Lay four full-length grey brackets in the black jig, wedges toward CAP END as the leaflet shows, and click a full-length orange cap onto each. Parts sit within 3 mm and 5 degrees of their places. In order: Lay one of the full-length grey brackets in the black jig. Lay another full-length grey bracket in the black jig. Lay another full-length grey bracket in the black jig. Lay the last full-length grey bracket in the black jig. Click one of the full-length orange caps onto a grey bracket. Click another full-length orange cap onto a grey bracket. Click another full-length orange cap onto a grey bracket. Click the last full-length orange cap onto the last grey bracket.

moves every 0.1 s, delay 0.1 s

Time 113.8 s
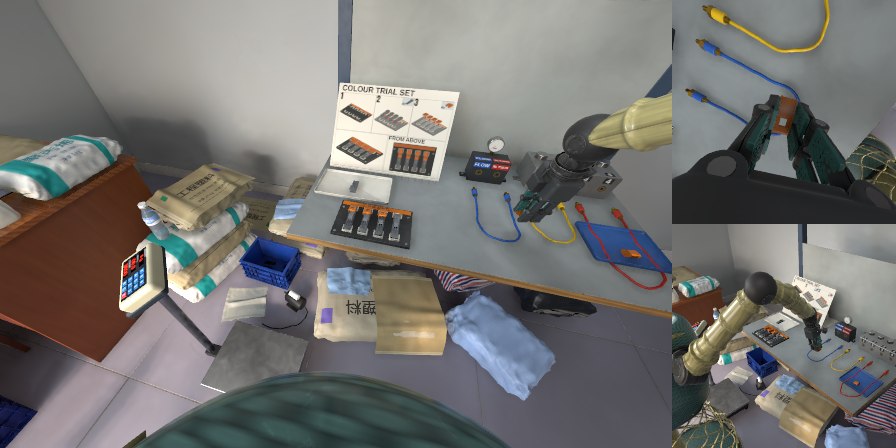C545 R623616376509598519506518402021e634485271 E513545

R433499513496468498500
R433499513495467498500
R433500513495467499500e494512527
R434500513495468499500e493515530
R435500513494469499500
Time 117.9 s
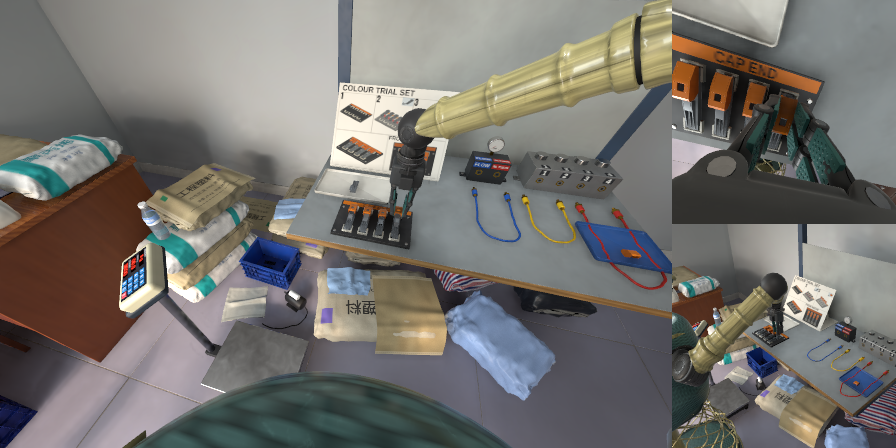C545 R548625389500600500597500476021e615503311 E513545

R500505500
R500504500
R500504500
R500504500
R500503500
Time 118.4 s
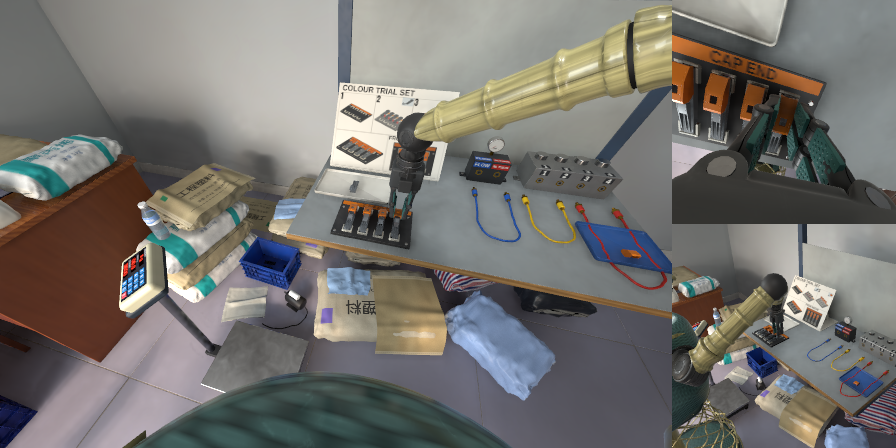C545 R548628389500600500597500476021e614504312 E513545

R500502500
hold
hold
hold
R500502500
R500504500
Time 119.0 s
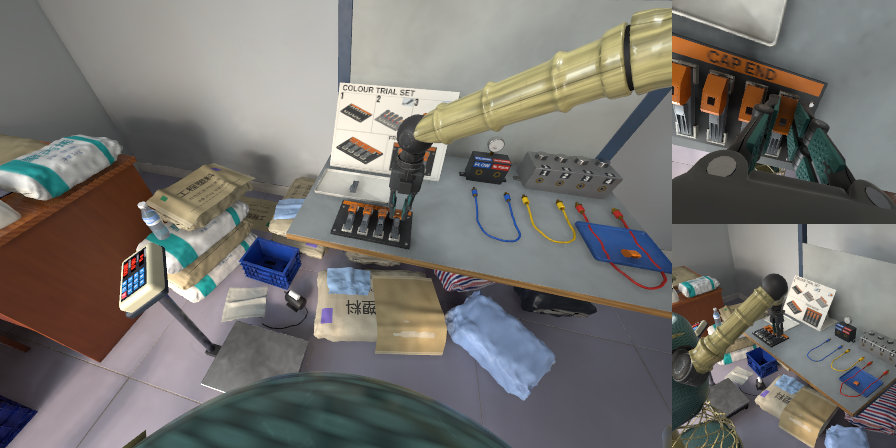C545 R548629389500600500597500476021e614504312 E513545

R500506500
R500507500
R500507500
R500510500
R500512500
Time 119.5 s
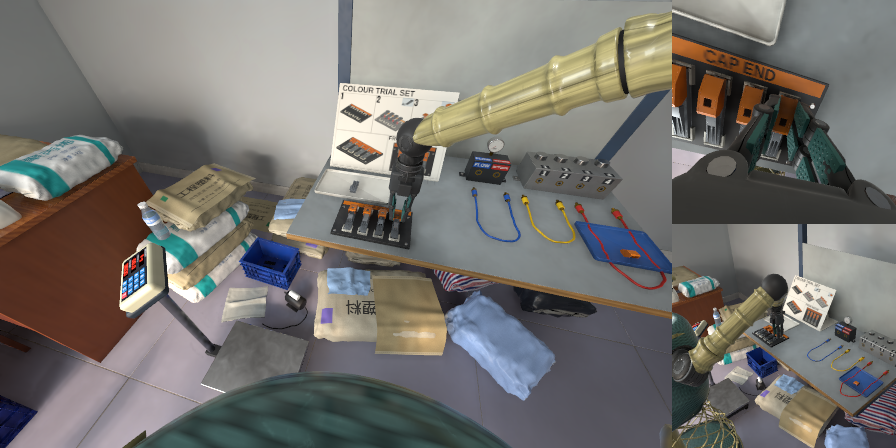C545 R548631390500600500597500476021e614505313 E513545

R500513500
hold
hold
R500508500
R500503500
R500500500
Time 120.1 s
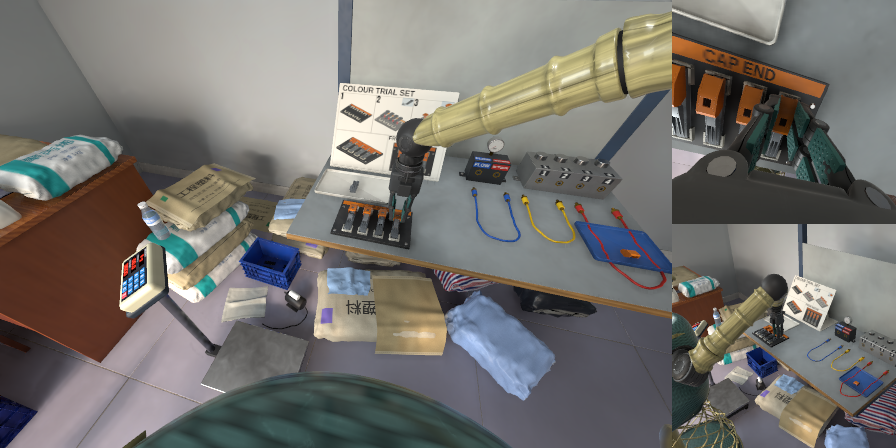C545 R548630389500600500597500476021e614505313 E513545

R500497500
hold
hold
R500499500500501500500
hold
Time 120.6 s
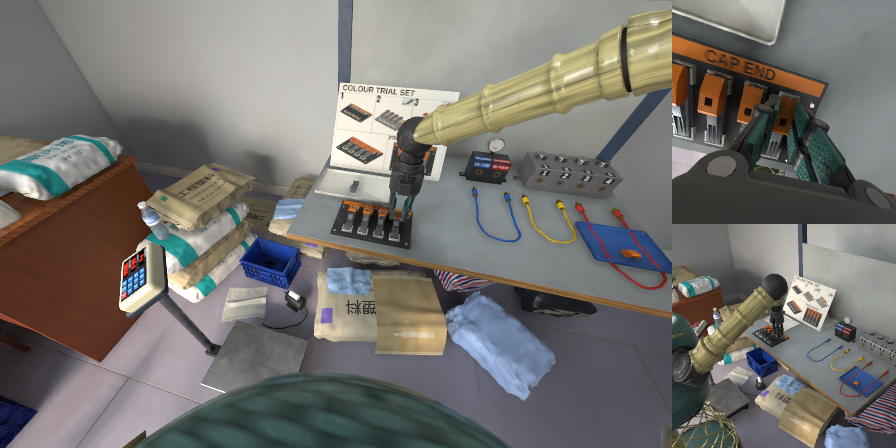C545 R548630389500600500597500475021e614504312 E513545

hold
R500502500
R500504500
R499503500
R499501500500500500512
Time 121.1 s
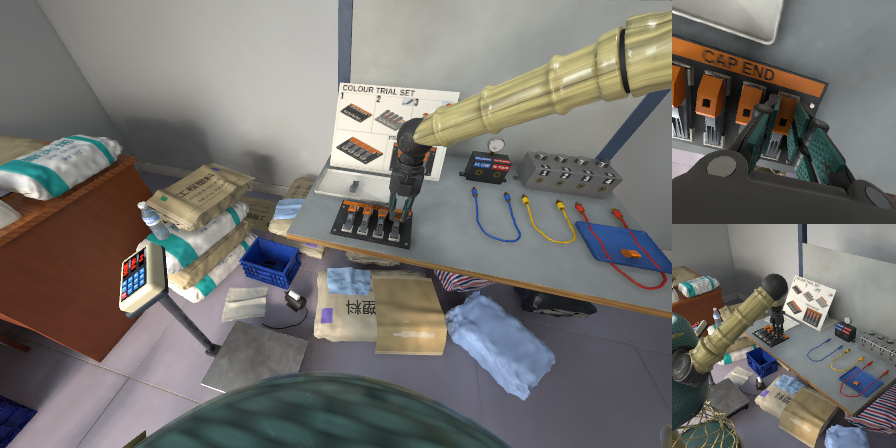C545 R548630389500600500597500475021e614504313 E513545

hold
hold
hold
R500499500
R500495500
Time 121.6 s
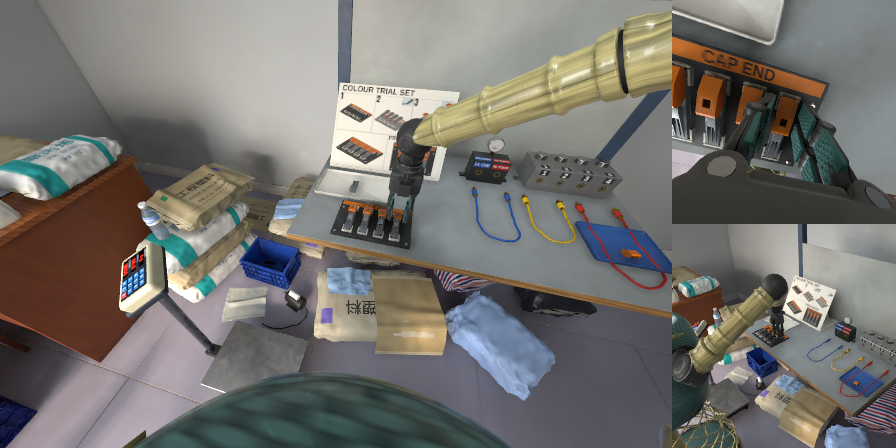C545 R548631389500600500597500475033e614505313 E513545

R500489499501500500500
R500477494506500499500
R500466489513500497500e499467470
R501463482520500494500e501462460
R501466478525500493500e499461456
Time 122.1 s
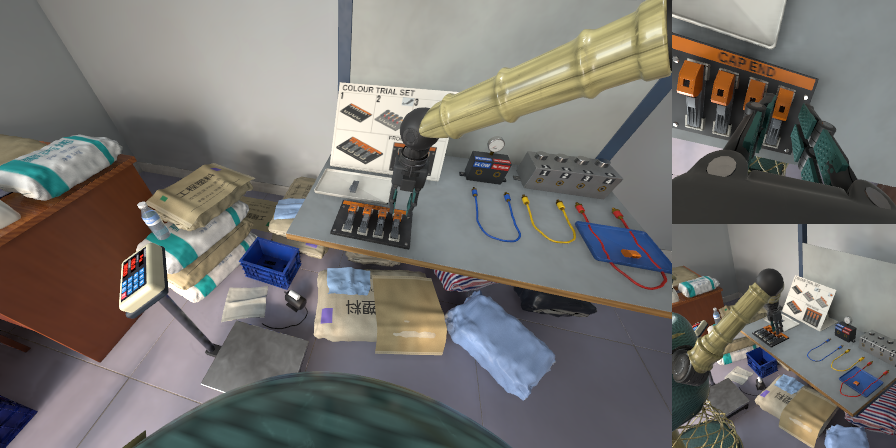C545 R549620386503599513597500475033e614497305 E513545

R501473478524500494540e489461459
R500481483517500495540e482468470
R499491490510500497540e484480483
R500497497504500499540
R502500500501500500540
